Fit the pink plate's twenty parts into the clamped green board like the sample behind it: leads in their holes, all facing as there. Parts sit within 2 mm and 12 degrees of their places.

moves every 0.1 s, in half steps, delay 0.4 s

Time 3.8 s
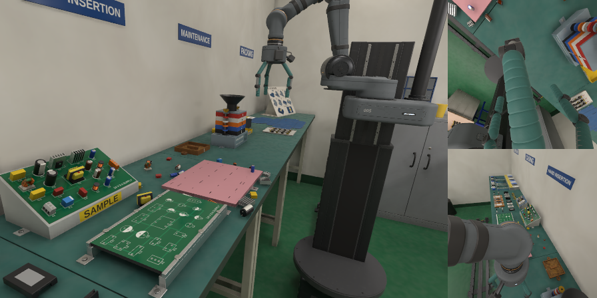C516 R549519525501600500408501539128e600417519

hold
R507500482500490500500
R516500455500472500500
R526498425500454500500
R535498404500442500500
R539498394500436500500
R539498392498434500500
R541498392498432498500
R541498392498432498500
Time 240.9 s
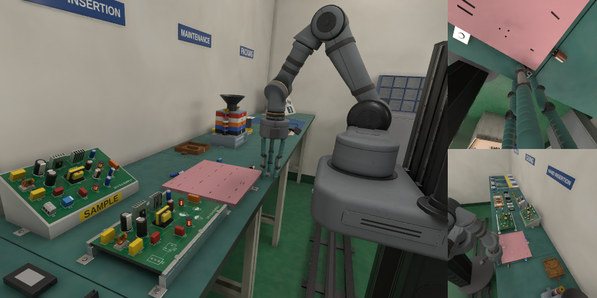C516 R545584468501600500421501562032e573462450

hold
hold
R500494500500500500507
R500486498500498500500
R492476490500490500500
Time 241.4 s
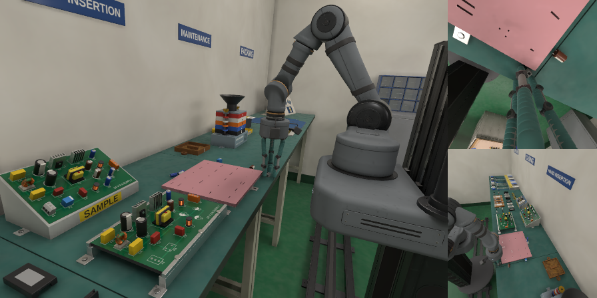C516 R545584468501600500421501562024e573462450

R481470481500478500500
R460478462500456500500
R441490443500438500500
R433498433500430498500
R433498433498428500500
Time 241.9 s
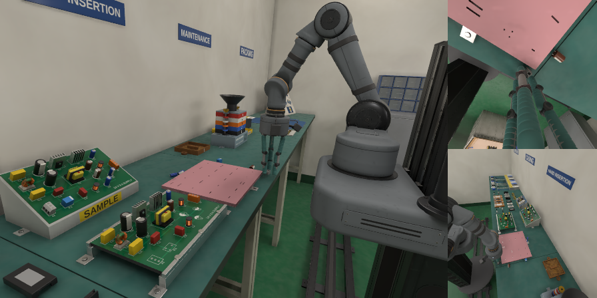C516 R544580467501600500418501558024e574460449

R435498435498428500500
R435498435498428500500
R435500433498428500500
R435500433498428502500
R435498435500426502500
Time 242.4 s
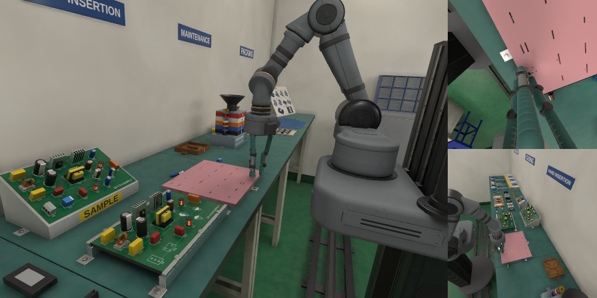C516 R528578451501600501400501501024e566459442

R437500439500430502500
R452510452500448500500
R468520469498466500500
R485518487498484502500
R496510496500496502500
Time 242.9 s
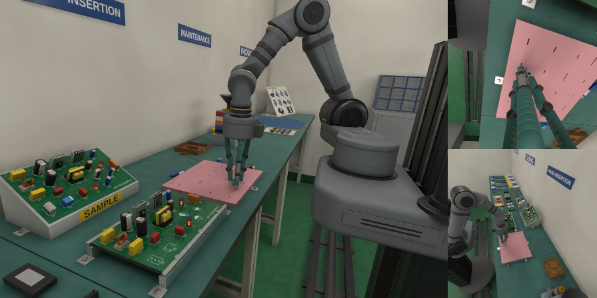C516 R511577433501600501423502437024e552460435

hold
R502500500500500500500
hold
hold
R500500500500500500510
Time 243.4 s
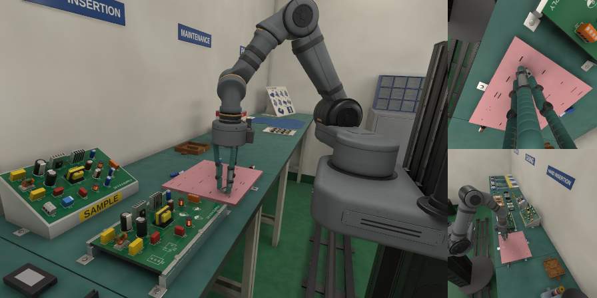C516 R505581427501600501438501421024e543463431

R500500500500500500505
hold
hold
hold
R500492500
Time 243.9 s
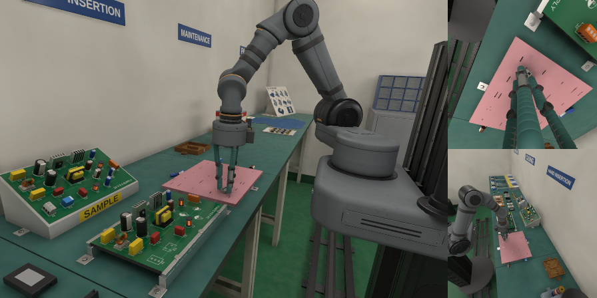C516 R505581427501600501438501421028e544463431

R498484500500504500500
R498480498500522500500
R498480494500542500500
R498482492500558500500
R496486492500568500508
R496490492500572500500
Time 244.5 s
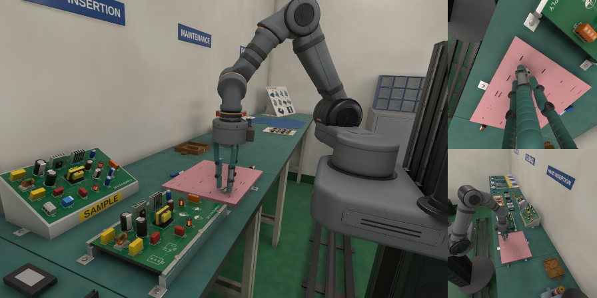C516 R505579427501600501437501422029e544462431

R496492492500572500500
R498494490500572500500e506504496
R498494490500572500500e506506496
R498492492498574500500
R496492492498572500500
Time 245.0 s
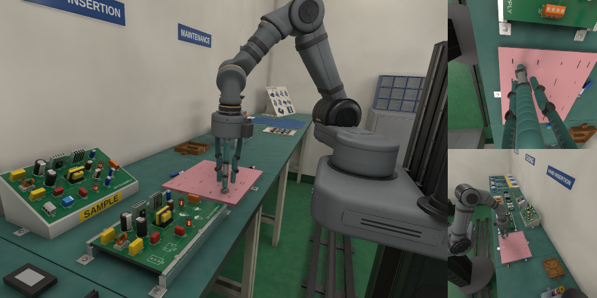C516 R504575425501600501406501466035e546461431

R496494492500572500500
R496494492500568500500
R498496494500542500500
R500498498500514500500
R500500500
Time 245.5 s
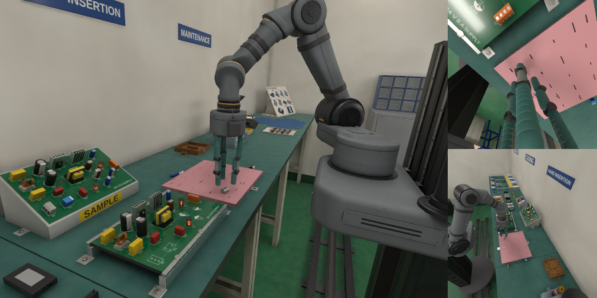C516 R503573423501600500406501533037e547461430

hold
R502504500
R514516501
R524528503
R522536503
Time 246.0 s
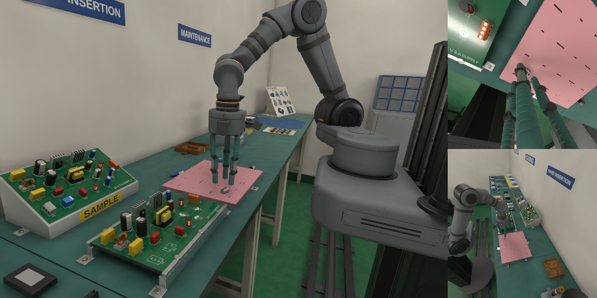C516 R503572422501600501421501561037e547461429

R512538503
R504526502
R502512500
hold
hold
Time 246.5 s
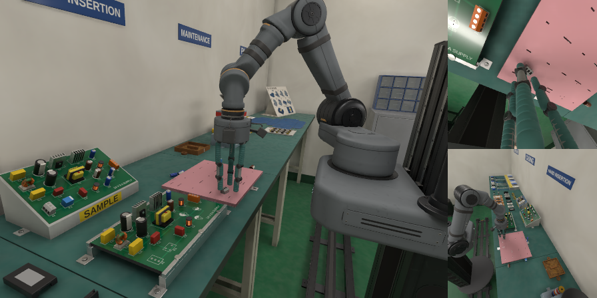C516 R507579422501600501421501561037e547462429

R500500500500500500487
hold
hold
hold
hold
hold
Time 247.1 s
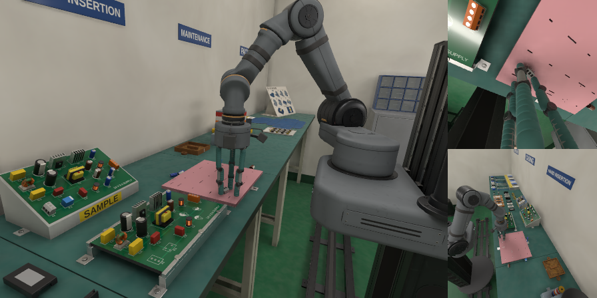C516 R507581423501600501421501561037e545464429

hold
hold
R500492500
R500484500
R498470498
R500462490498498494500
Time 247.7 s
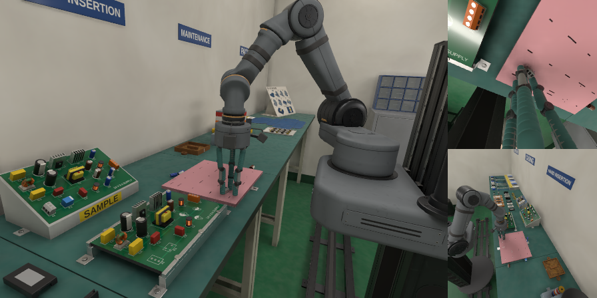C516 R507581423501600501421501561027e545464429

R496464462491494482500
R491474434487490471500
R488486418484488463500
R490496414480486463500
R492500414478488463500e406548470
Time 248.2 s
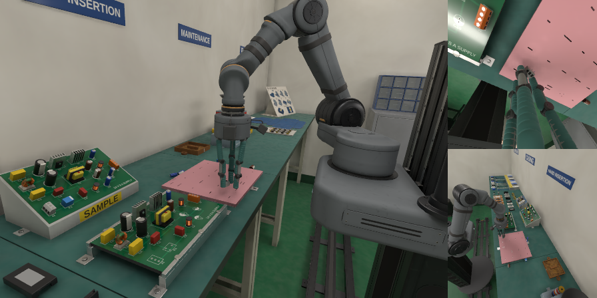C516 R507574421504600499420504560027e548461429

R492500414478488463500
R492500416478488465500
R490500416476490465500
R490502418476490465500
R488504422476492467500
